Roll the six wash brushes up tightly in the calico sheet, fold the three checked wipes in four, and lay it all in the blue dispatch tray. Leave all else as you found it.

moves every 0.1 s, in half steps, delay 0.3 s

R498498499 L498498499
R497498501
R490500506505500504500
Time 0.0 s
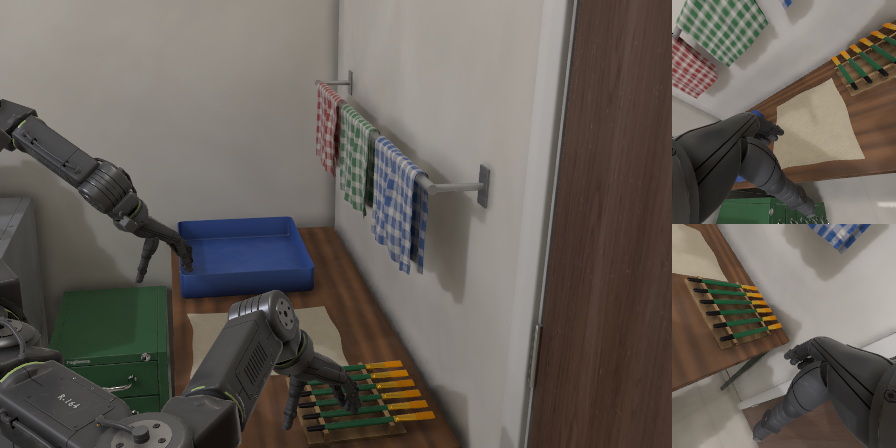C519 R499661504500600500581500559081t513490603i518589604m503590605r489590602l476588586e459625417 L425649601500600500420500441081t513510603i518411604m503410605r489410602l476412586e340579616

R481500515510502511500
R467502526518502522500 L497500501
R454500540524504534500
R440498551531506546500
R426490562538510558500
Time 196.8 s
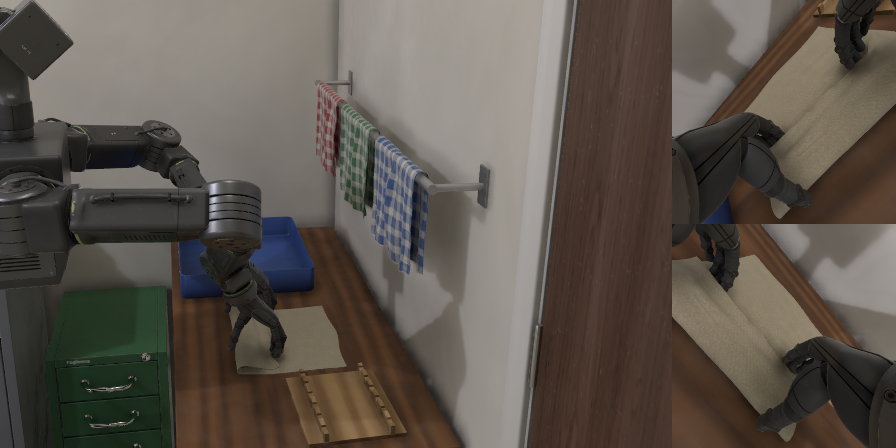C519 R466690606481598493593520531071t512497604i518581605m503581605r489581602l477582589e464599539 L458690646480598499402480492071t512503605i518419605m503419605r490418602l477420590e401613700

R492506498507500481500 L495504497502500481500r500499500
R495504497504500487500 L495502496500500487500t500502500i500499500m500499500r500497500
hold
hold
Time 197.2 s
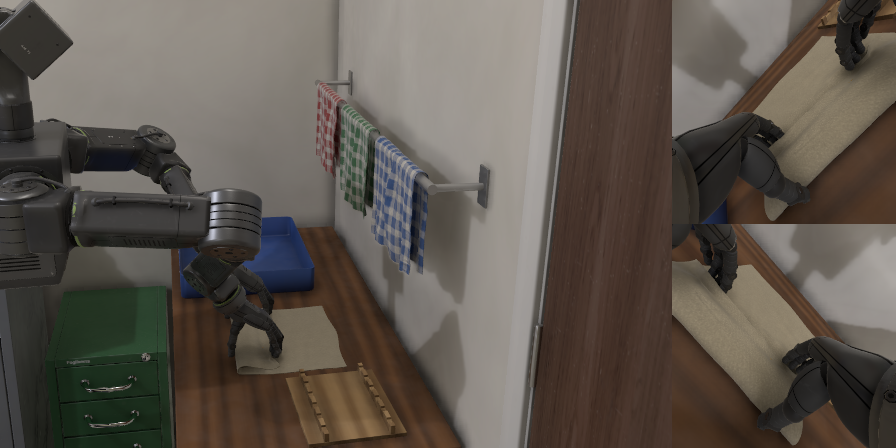C519 R465691606495600498595505532070t512498604i518581605m503581605r489581602l477582589e464603539 L458692646495600499400495492067t513500605i518420605m503420605r490421602l477420590e398616702

L498500499501500498500
hold
hold
hold
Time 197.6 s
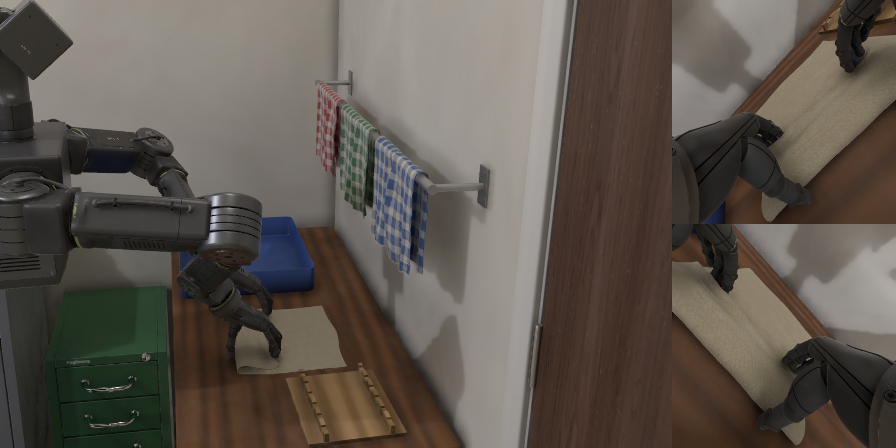C519 R465692606499600500595501532070t512498604i518581605m503581605r489581602l477582589e464604540 L458692646499600499400499492070t513502605i518419605m503419605r489419602l477419589e396618703

R498498499501500498500
Rt500498500i500502500m500502500r500502500l500501499 L498498499501500498500t500502500i500498500m500498500r500498500l500498499
R501498498502500496500 L500496500502500496500
R501496498503500495500t500497500i500502500m500502500r500502500l500502499 L500496500501500494500t500503500i500497500m500497500r500497500l500497499
R501496498504500491500t500497500i500502500m500503500r500503500l499504498 L500494500500500491500t500503500m500497500r500497500
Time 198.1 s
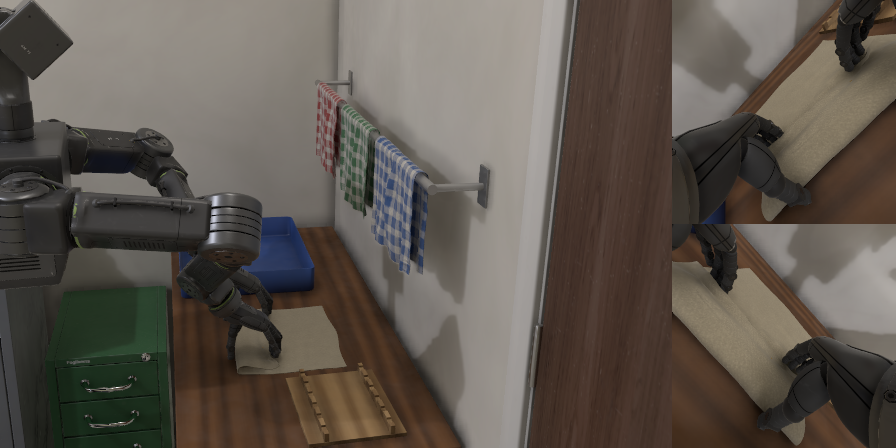C519 R465692606500600500595500532070t512498604i518581605m503581605r489581602l477582589e464604540 L458692646499600500400499492070t513502605i518419605m503419605r489419602l477419589e396618703

R498494499505500489500t500499500i500501500m500501500r500501500l499503499 L498494499502500487500t500501500m500499500r500499500
R496494498505500485500e500504504 L496494498502500483500
R495492497507500481500m500501500 L495494497502500481500t500498500i500502500m500501500r500501500l499500500
R493492497505500480500t500505501i500497501m500499500 L493492497501500479500t500496501m500502500
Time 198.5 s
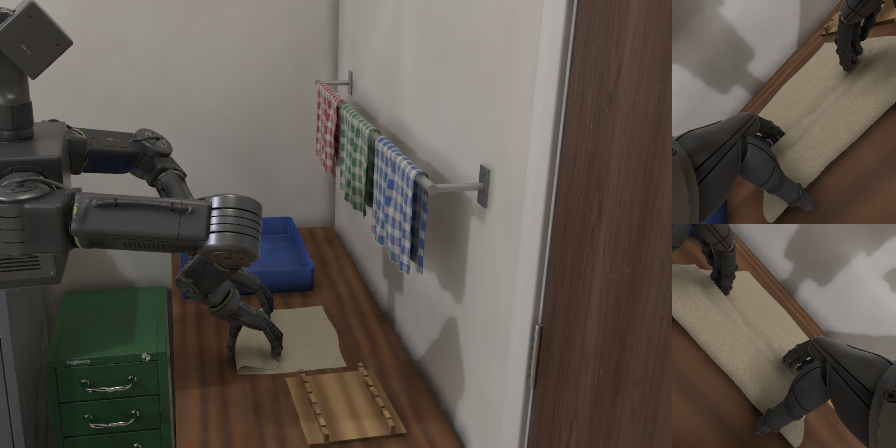C519 R465691606503600501595497532078t512494604i518584605m503584606r489584603l477583589e464605539 L458691646503600500400503492078t513506605i518416605m503416605r489415602l477416588e395619703

R493494497507500481500t500503500i500497500m500498500r500498500l500498501 L492492498502500481500t500499500m500502500r500501500l500502501
R490496497505500485500t500504501m500499500r500497500 L492494498502500483500t500496500i500502500r500503500
R490496497t501514501i500493501m500497500r500495500l501496502 L491496496501500489500t500484501i500508501m500504500r500506500l500503501
R492498498t500502500i500497500m500496500r500497500 L491498496500500496500t500499499i500504500m500505500r500504500
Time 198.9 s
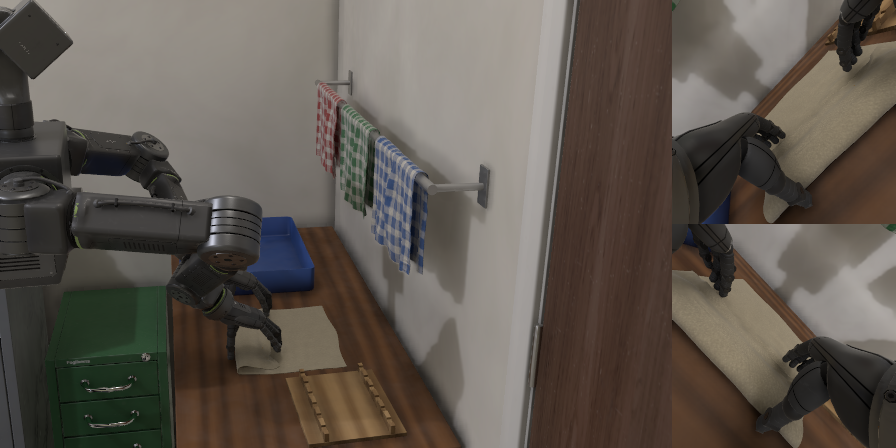C519 R465690606513599504594486532074t512497605i518582606m503584605r489584603l476584588e464606540 L458691646513599501401513492073t513503605i518418606m503417605r489416602l476418589e393621704

R493500497499500502500t500499499i500498500m500495500r500497500l500497501 L493500497499500502500t500501499i500501500m500501500r500504500l500502501
R495502497499500506500i500502499m500499500r500496500l500497501 L495502497499500506500t500495500i500503500m500503500r500505500l500502501
R496504498497500510500t500511500i500495500m500497500r500495500l500497501 L496504498499500511500t500501499i500500499m500502500r500501500l500498499
R498504499496500513500t500499500i500501500m501500500r500499500l500500501e500488500 L498504499499500515500t500498500i500500499r500503500l500502501e518486495
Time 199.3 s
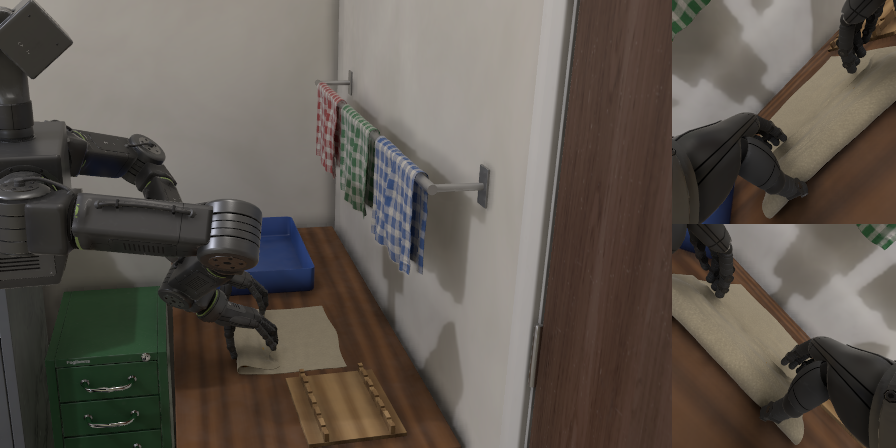C519 R464690606518598506593481531062t513504606i518577606m503580605r489579602l477580590e463608541 L457690646519598502402519492061t513496605i518423606m503422605r490421602l477423591e391622704

R501504498495500515500t500507500i500496500m500496500r500496500l500497501 L501504498498500517500t500494500i500502500m500503500r500504500l500503500
R501504498495500515500t500495499i500501500m500499500r500502500l500501500 L503504499498500517500t500502500i500500501m500501500r500499500l500498499
R501504498495500515500 L501504498499500515500i500499500
R500502500497500512500 L500502500499500511500i500499499m500499500
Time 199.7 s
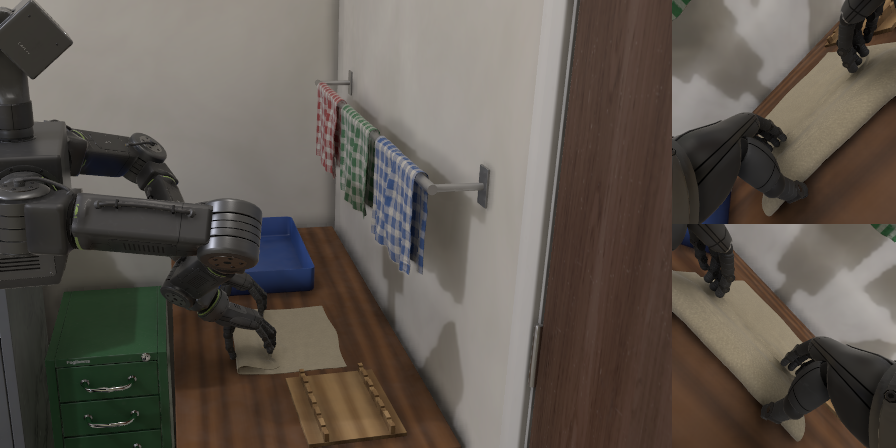C519 R463691605512599504594487532059t513506605i518576606m504578605r489576602l477577591e464607541 L456691646513599501401513492059t513495605i518423605m503423605r490425602l477425592e391622704

R500502500498500508500 L498500499501500507500
L498500499500500504500
R499500497499500502500
Li500500501
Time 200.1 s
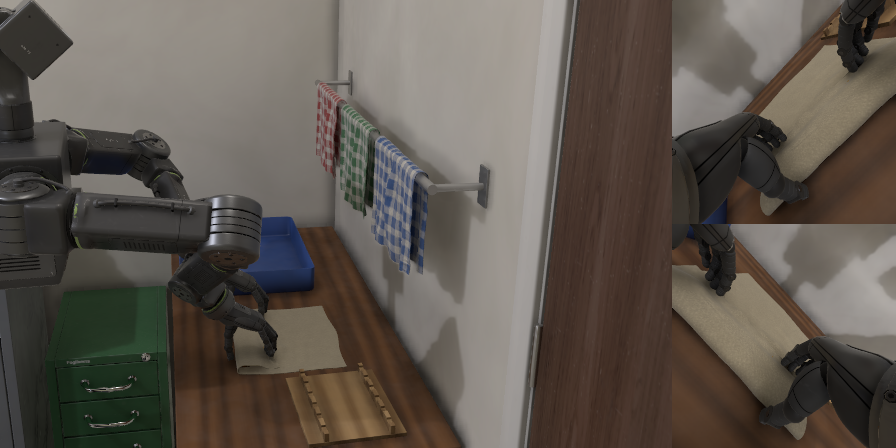C519 R464692605505600502595495532061t512503604i518576606m503576605r489577602l477577591e464605540 L456692646505600500400505492061t513497605i518424605m503424605r489424602l477423591e394619703

R498498499
Li500501501
hold
hold
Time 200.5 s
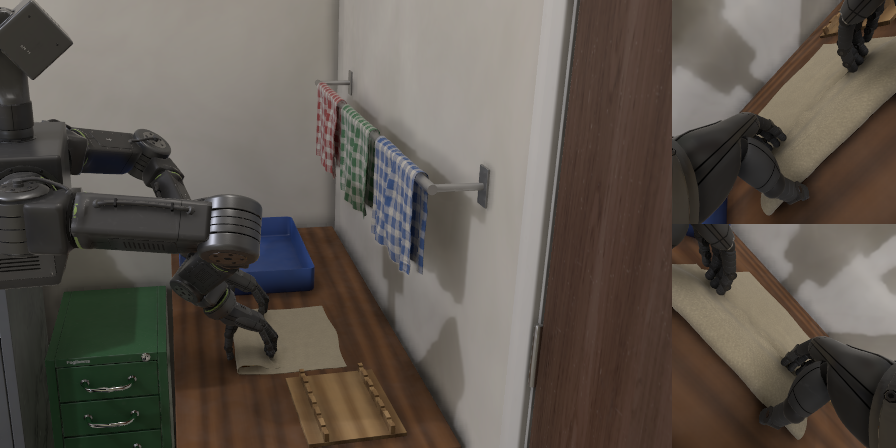C519 R464692605503600501595496532062t512502604i518576606m503576605r489577602l477577591e464605540 L456692646504600500400504492062t513497605i518423605m503424605r489423602l477423591e394619703

hold
R499500497 L499502497
Rt500503500i500499500m500497500r500498500l500498501 Lt500499500i500502500m500503500r500502500l500502501
Ri500501500m500499500r500495500l500496501 Li500499500m500501500r500505500l500504501
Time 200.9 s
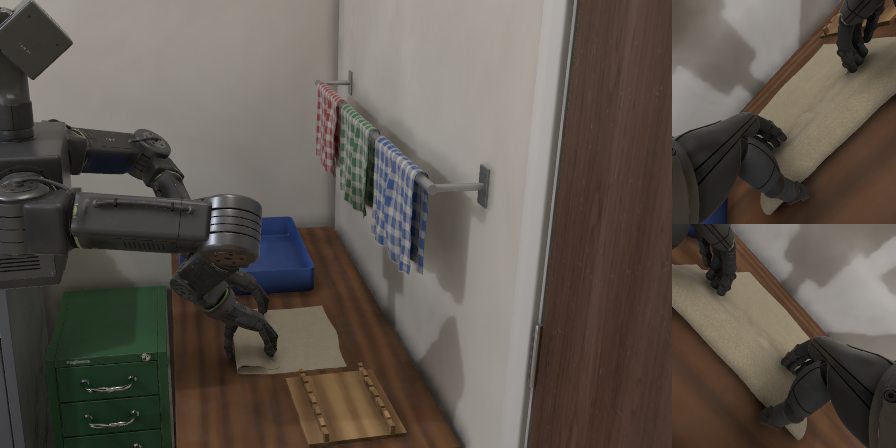C519 R463692606503600501595496532062t512502604i518576606m503576605r489577602l477577591e464605540 L456692646504600500400504492062t513497605i518423606m503424605r489423602l477423591e394619703

Rt500508500i500498500m500498500r500495500 Lt500494500i500502500m500502500
Rt500504500i500497500m500496500l500498500 Lt500497500i500503500m500504500
Rt500504500m500495500r500496500l500497500 Lt500497500i500506500m500505500r500504500l500503500
R500500500t500502500i500497500m500495500 Lt500497500i500504500m500505500
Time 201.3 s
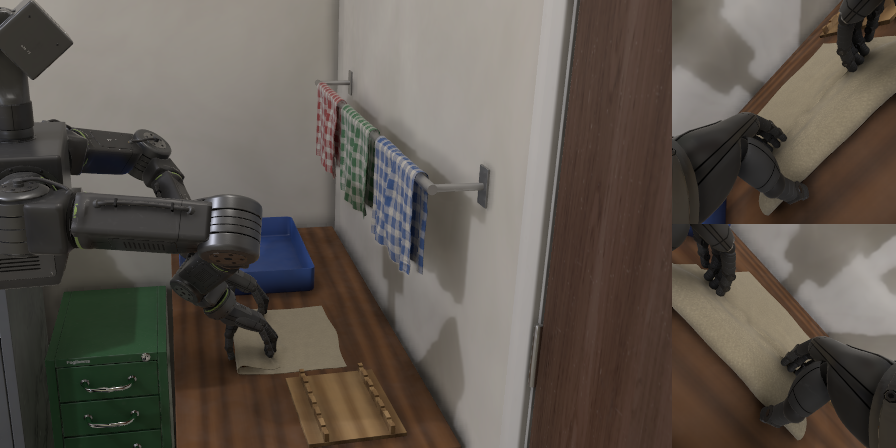C519 R464692605503600501595496532059t513505604i518576606m503575605r489574602l477574592e464605540 L456692646504600500400504492060t513497605i517423606m503425605r490427602l477426592e394619703

Rt500504500i500495500m500495500r500495500l500495500 L500500500i500504500m500505500r500505500l500505500
Rt500504500i500497500m500495500l500497500 Lt500496500i500504500m500505500
Ri500496500 Li500504500
Ri500496500 Lt500496500i500504500
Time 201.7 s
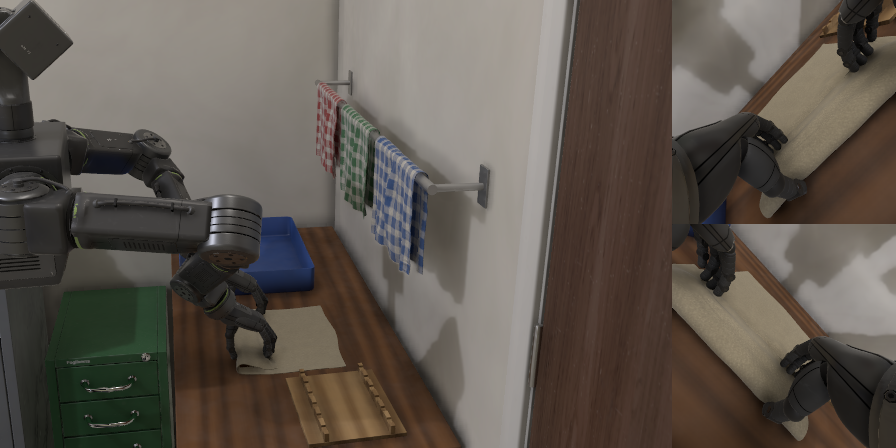C519 R464692605503600501595496532050t513509604i518573606m503570606r489569602l477571592e464605540 L456692646503600500400504492051t513492605i517428606m503430605r490431602l477429592e394619703

Rt500499500i500499500m500499500r500499500l500499500 Lt500499500i500501500m500501500r500503500l500503500
Rt500505500i500498500m500498500r500496500l500496500 Lt500494500i500503500m500502500r500504500l500504500
Rt501510499i500496499m500497499 Lt501489498i500506499m500504499
Rt501511498i500495499m500496499r500496500l500497500 Lt501488498i500507499m500505499r500503500l500502500
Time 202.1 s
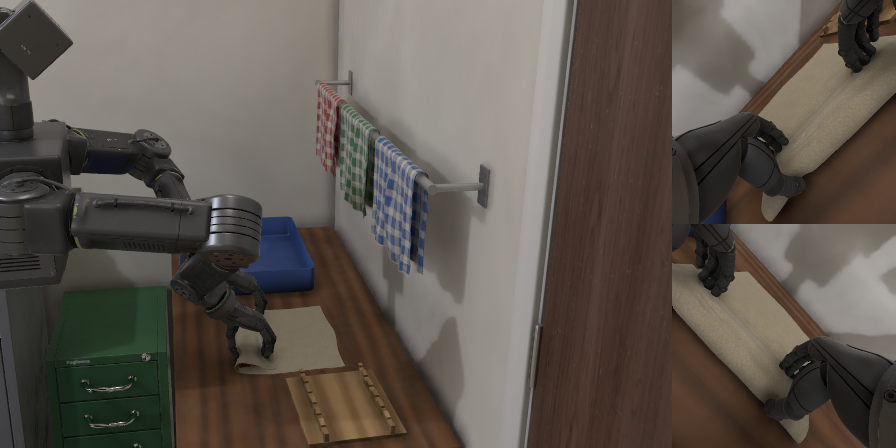C519 R464692606503600501595496532043t513512604i518568606m504566606r489567602l477568592e464605540 L457692646504600500400504492044t513489605i517432606m503433605r490434602l477433592e395619703

Rt500507499m500496499r500497500l500497500 Lt500493499r500504500l500503500
Ri500497500m500496500r500497500l500497500 L499500497m500504500r500504500l500504500
Rt500501500r500497500l500497500 Lt500499500r500503500
Lt500499500r500502500l500503500
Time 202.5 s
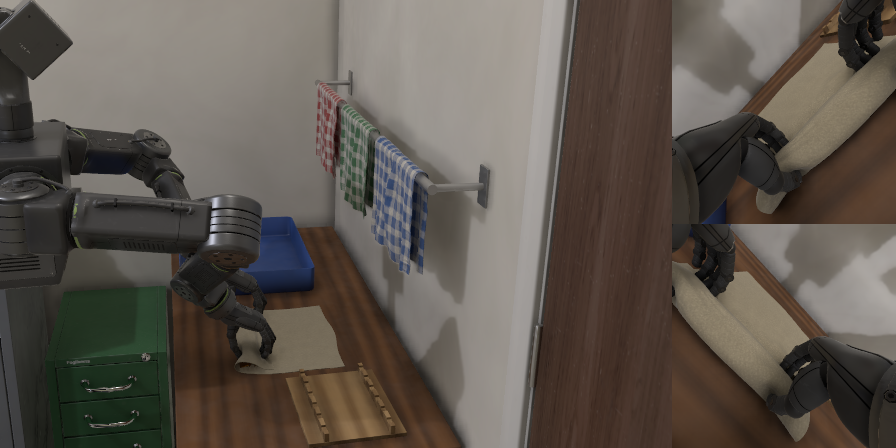C519 R464692606503600501595496532033t513520604i518565605m504564605r489562603l477564592e464605540 L457692646504600500400504492032t513481604i517435605m503437605r490438602l477437592e394619703

Rt500500501i500499500r500498500l500498500 Lt499500500i500502500r500502500
Rt500499500
Lm500502500
Rr500499500l500499500 Lt500500501i500501500
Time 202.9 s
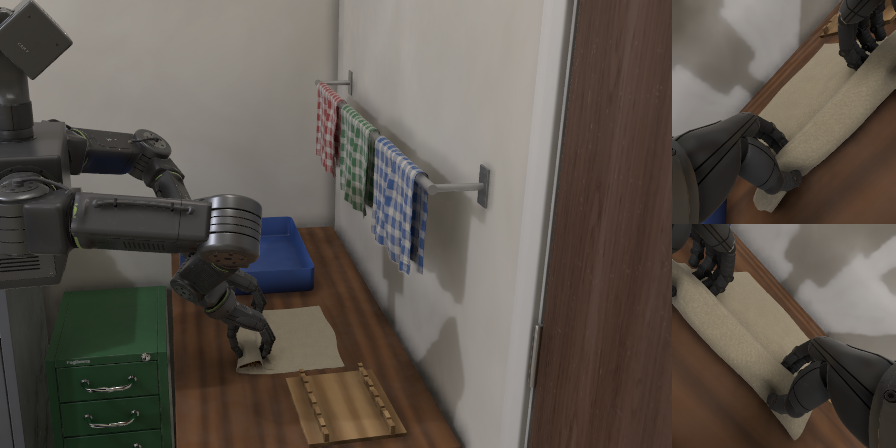C519 R464692606503600501595496532031t513520604i518564605m503563605r489559603l477560592e464605540 L457692646504600500400504492032t513482604i517437605m503438605r490442602l477441592e395619703

hold
Rm500498500 Lr500501500l500501500
Lt500498499m500502500
Lr500501500l500501500
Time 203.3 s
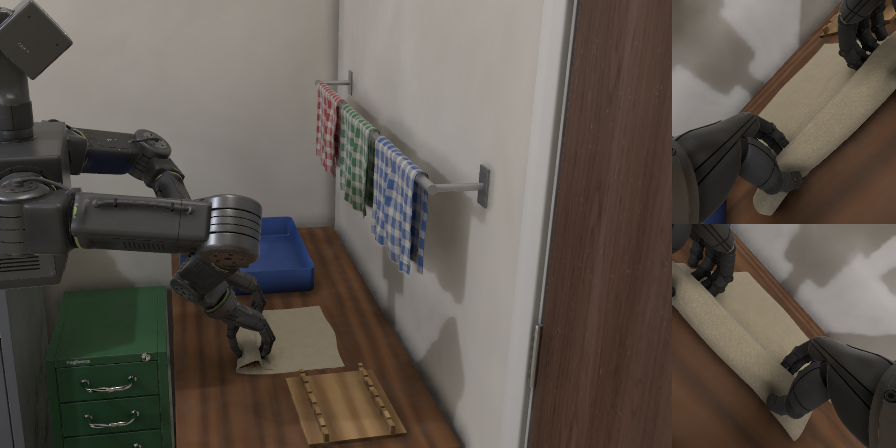C519 R464692606503600501595496532032t513518604i518564605m504562605r489558603l477559592e464605540 L457692646504600500400504492033t512483605i517437605m503439605r490443602l477441592e395619703

Rt500500501 Ll500501500
Ri500501500 Lt500499500
R497502496t500498500i500502500m500501500r500503500l500504500 L496500498t500501500i500499500m500499500r500496500l500496501
Rt500496500m500503500r500507500l500507500 Lt500503500i500498500m500497500r500492500l500492500
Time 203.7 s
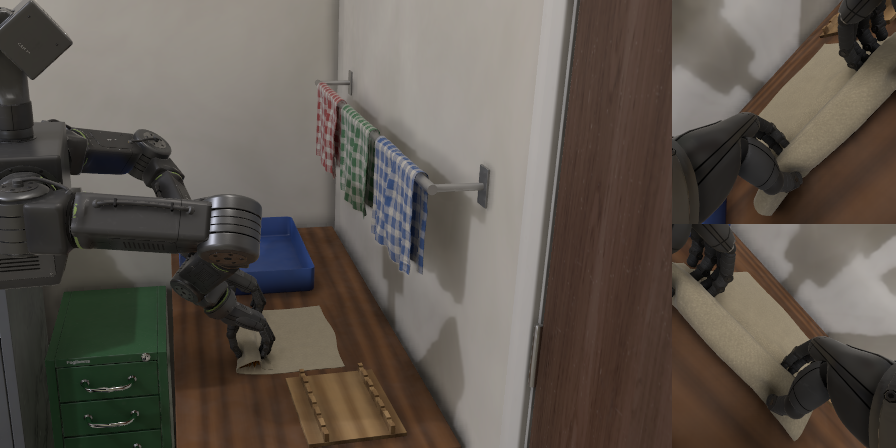C519 R464692606503600501595496532032t513518604i518564605m503562605r489557603l477559592e464605540 L457692646504600500400504492033t512483604i517437605m503439605r490444602l477442592e395619703

R496500498t500490500i500507500m500509500r500514500l500514500 Lt500509500i500491500m500490500r500486500l500485500
R496498498t500496500i500501500m500503500r500507500l500506500 L496498498t500503500i500497500m500496500r500493500l500493499
R495498497499500502500t500493500i500505500m500507500r500508499l501507499 L496498498501500503500t500506500i500494500m500493500r500491500l500492499
Rt500498500i500502500m500502500r500502499l501502499 L495496497t500502500i500498500m500498500r500497500l500498500
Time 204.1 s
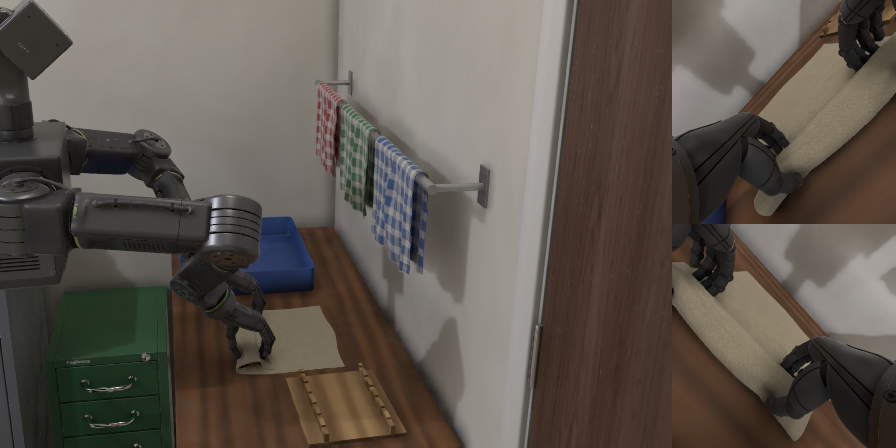C519 R464692605503600501595496532038t513515604i518566605m504564605r489562603l476564592e464605540 L456692646504600500400504492037t512485604i517436605m503437605r490439602l477437592e395619703

Rt500492500i500507500m500507500r500507500l500507499 Lt500508500i500493500m500493500r500492500l500494499
R496500498t500497500i500502500m500502500r500502500l500502500 L496500498500500500500t500503500i500498500m500498500r500498500l500498500
R496502498501498498500t500493500i500506500m500506500r500506500l500505499 L496502498499500497500t500507500i500494500m500494500r500494500l501496499
R496504498t500497500i500503500m500503500r500503500l500502499 L496504498t500503500i500498500m500497500r500498499l501499500
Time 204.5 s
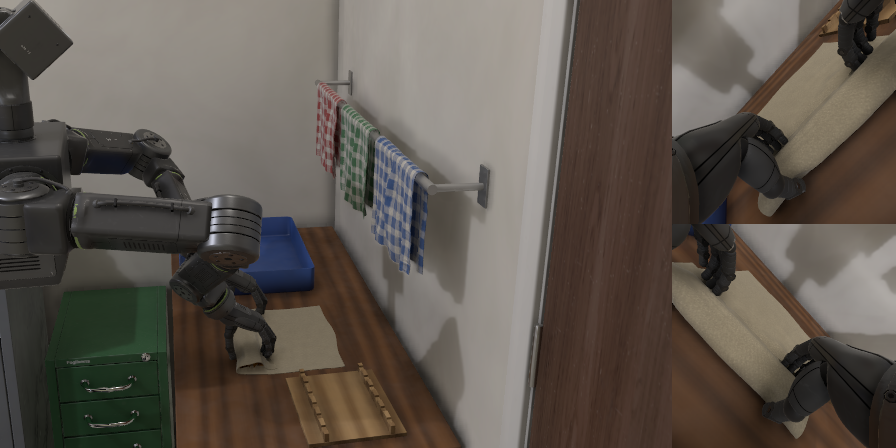C519 R463692605503600501595497532052t512507605i518572605m503572605r489572602l477574591e464605540 L456692645502600501400502492052t512492604i517428605m503428605r490428603l476427592e395619703

R496506498502500496500t500496500i500505500m500504500r500504500l500504499 L496504498500500496500t500505500i500495500m500495500r500495499l500496499
R498506499502500496500 L498504499i500497500r500497500
Rm500502500r500502500 L498504499
R499502497 L498504499501500498500
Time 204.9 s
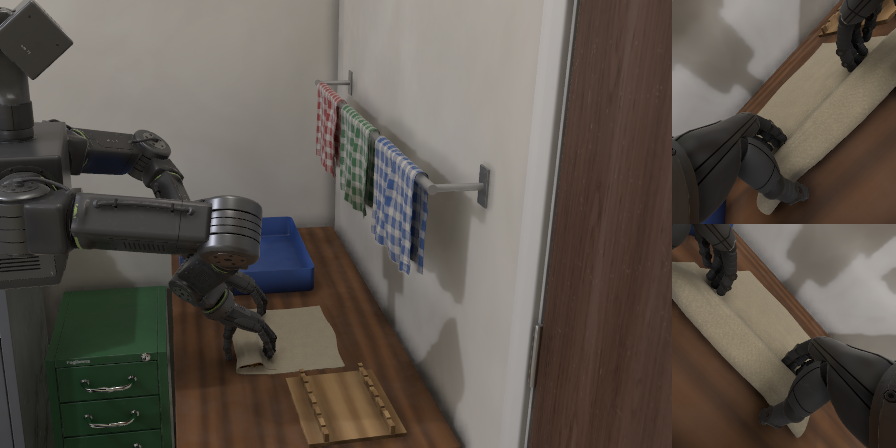C519 R463692605503600501594497533062t512502605i518576605m503576605r489577602l477578591e464606540 L456692645503600500400503492061t512498604i518424605m503424605r489424602l477423591e394620703

R499502497499500497500
hold
Rt500499500
Lt501500500
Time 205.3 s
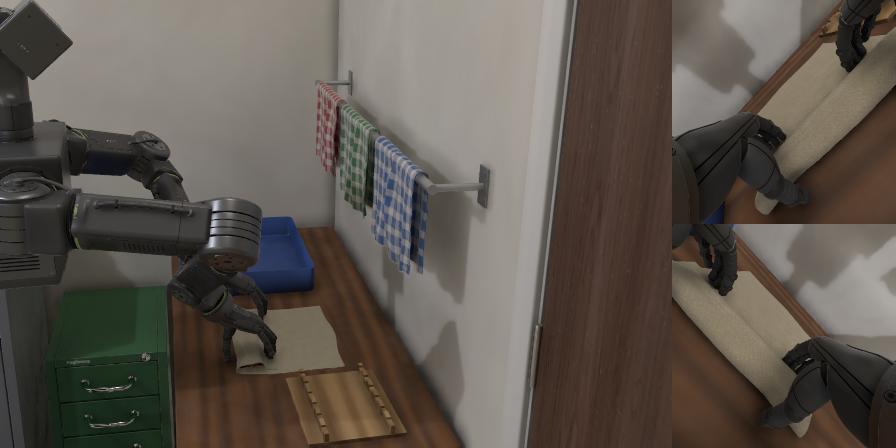C519 R463693605504600502594495533066t512500605i518579605m503579605r489579602l477580590e464607540 L456693645505600500400505492066t512500604i518421605m503421605r489421602l477422590e394620703

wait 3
R498502499503502499500i500499500m500499500r500499500l500501500 Lt501498500i500502500m500501500l500501500
Rt500502500r500495500l500496501 L499500497501500498500t500496500r500506500l500504501
Rt500507501i500496501m500498500r500494500l500494502 Lt501490501i500505501m500503500
R501502498501500498500t501513501i500493501m500497500 L501500498500500496500t501484501i500508501m500504500r500506500l500501500
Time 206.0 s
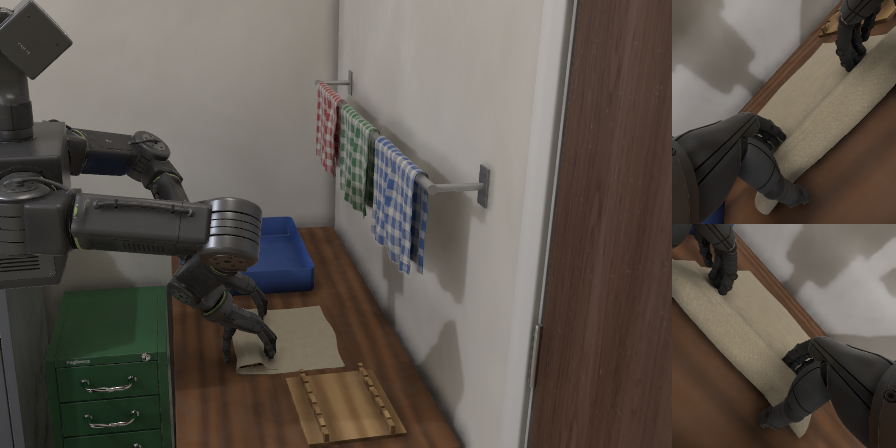C519 R463693605505600501594495533066t513500605i518579605m503579605r489579602l477580590e464607540 L456693645505600500400505492066t512500604i518421605m503421605r489421602l477422590e394620703

Rt501518500i500491501m500496500 Lt501481499i500509500m500505499l499499499
R503502499502500496500t501515500i500494500 Lt501485499m500504500r500503500l499499499
Rt501514499i500495500m500496500r500498500l500501499 Lt501484498i500509499m500507500r500505500l499503499
R503504499502500496500t500504499i500498499r500495500l500498499 L502502501501500498500t501486498i500510499m500509500r500508500l499506499
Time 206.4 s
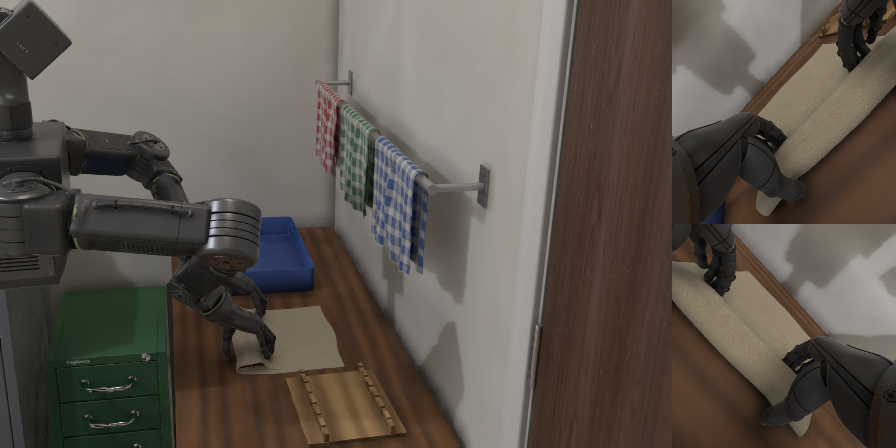C519 R463693605505600502595495532059t512504605i518574606m503576605r489573602l477572593e464607540 L456693645506600501400506492053t513492605i518428606m503425605r490427602l478429593e394620703

Rt501507499i500495499m500494500r500492500l500496499 Lt500491498i500509499m500508499r500509500l500507499
R501504498500500496500i500495499m500494499r500492500l499495499 L500500500502500496500i500507499m500507499r500509500l500507499
Rt500508499i500494499m500494499r500494500l499496498 Lt499500500m500505500r500508500l500506500
Rt500510498i500494499m500495499r500495500l499497499 Lt500502501i500503500r500504500l500503500
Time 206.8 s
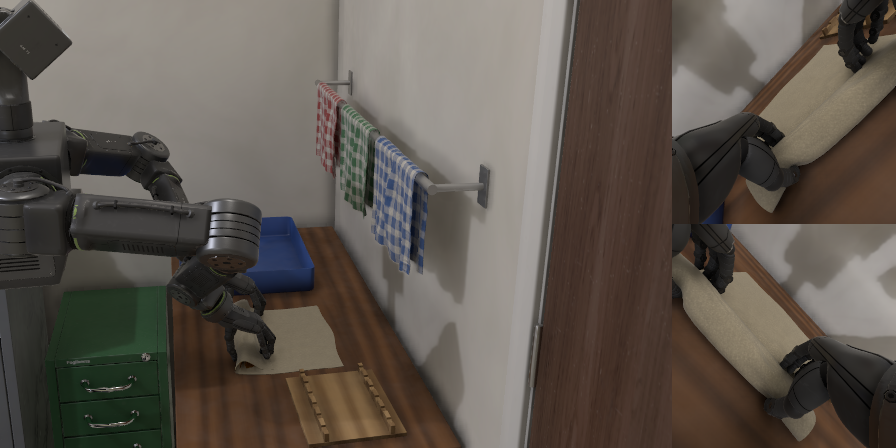C519 R463693605506600503595494532044t513513605i518569606m503572605r489570602l478569593e464607540 L456693645507600500401507492026t514475603i518438605m503434605r490434602l477434592e394621703

Rt500511498i500494499m500495500r500496500l500497500 L501500498t499507502i500499501m500499501r500499500l500499500
R501502498501500498500i500494500r500496500l500497500 L501500498499500497500t499504501m500499500r500499500l500500499
Rt500502500i500496500m500497500r500496500l500496500e500496504 Lt500498500i500503500m500501500r500503500l500503500
R499500497501500498500m500498500r500496500l500496500 Lt500495499m500503500
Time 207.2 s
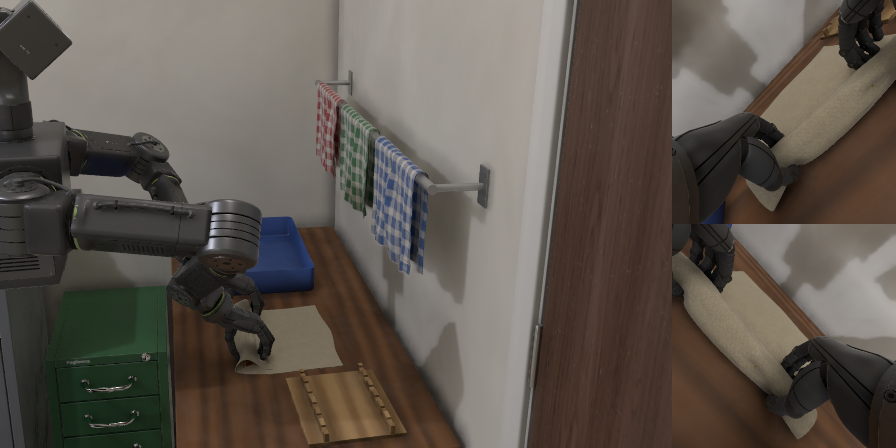C519 R463693605507600503594492532031t513520604i518563605m503564604r489562602l477563592e464607540 L456693646508600501401508492023t513475603i518441605m503439605r490442602l477441592e393621703

Rt500501500i500497500m500497500r500497500 Lt500497500m500502500
Ri500496500r500497500l500497500 Lt500498500r500502500l500502500
Rt500502500 Lt500499500
Rm500498500 Lt500500501
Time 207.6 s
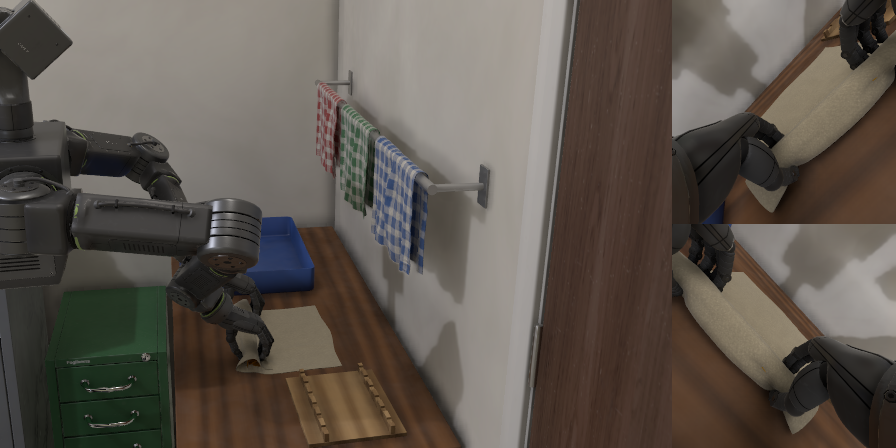C519 R464693605508600503594491532024t513524603i518560605m504560605r489557602l477559592e464607541 L456693645509600501401509492022t513475604i518441606m503440605r490444603l477443592e393621703

Rt500503500i500497500r500498500l500499500 Li500501499
Rt500502500l500499500 Lt500501500m500501500r500501500l500501500
Rt500501500r500498500l500498500 Li500502500r500502500
Rr500498500
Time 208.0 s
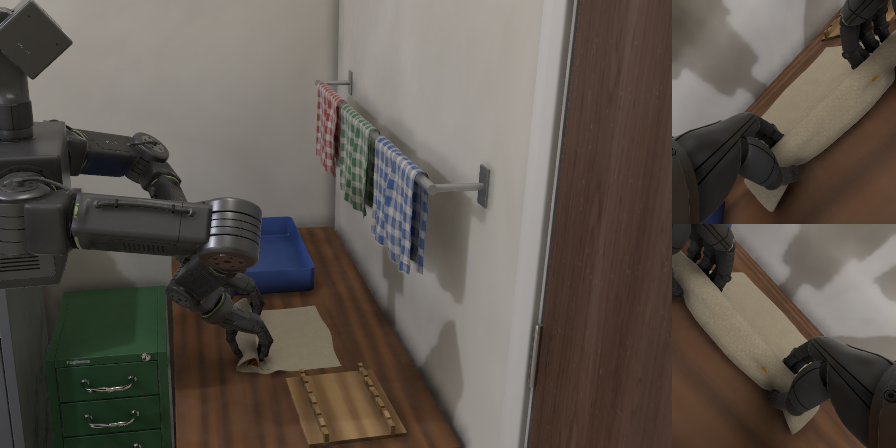C519 R464693605508600503594491532022t513524603i518558605m504558605r489555602l477556592e464607541 L456693645509600501401509492022t513475604i518441605m503441605r490445603l477444592e393621703

Rt500499500 Li500501500
Ri500499500r500498499
Rt500499501
R498500499t500499501
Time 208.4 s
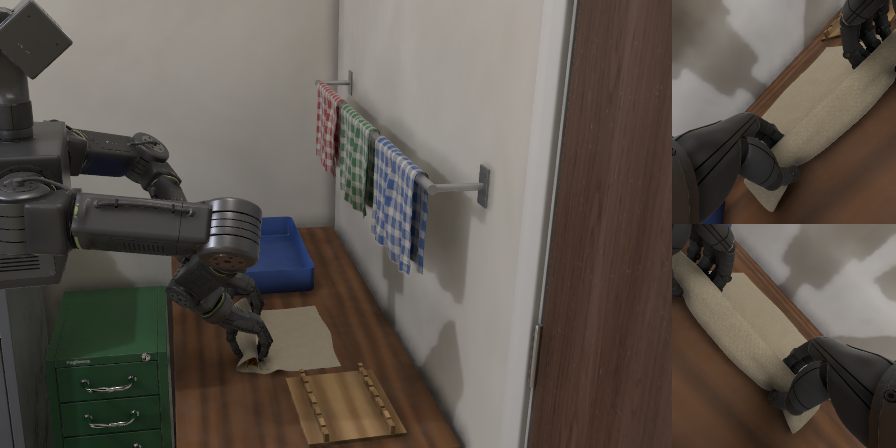C519 R464693605508600503594491532021t513524604i518558605m504558605r489554603l476554592e464607541 L457693645509600501401509492022t513476604i518441605m503442605r489447603l477445592e393621703

L497502501502498501500
R500500500t500498501r500501500l500502500 Lt500501500r500499499l500499500
R500500500499500497500m500499501r500504500l500505500 Li499500500m500499500r500497499l500497500
Rr501505500 L498500499501500498500t500496500i500502500m500501500r500499500l501500500
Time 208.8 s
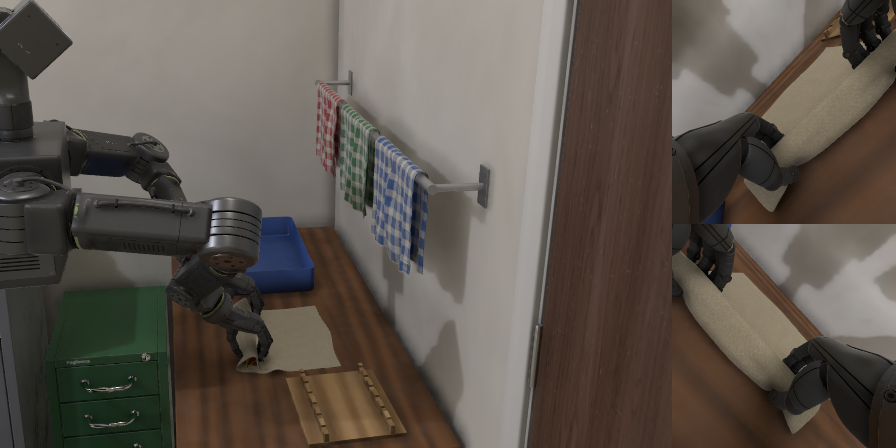C519 R464693605508600503594491532022t513524604i518558605m504557605r489553602l476554592e464607541 L457693645509600501401509492022t513476604i518441605m503442605r489447603l477445592e393621703

Rt499500500i500497500m500498500r500501500l500501500 Lt500490498i500506499m500503500r500501500
R498502499501500498500t500506498i499496499m500499499r500495500l500495500 Lt501484495i500509498m500505499l500501500
Rt500510498i499495499m500498499 Lt501485495i499510498m500505499r500502500l500501500
Rt500509498 L498502499499500497500r500502500l500501500
